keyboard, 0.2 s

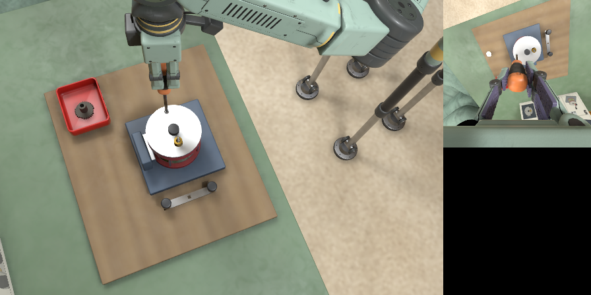R -47 676 361, 0 100 0, 9 0 -100, 31. Base. Camera 1752, 6 95 32, 100 -7 0

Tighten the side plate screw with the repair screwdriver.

> a1 s2 e25 x31
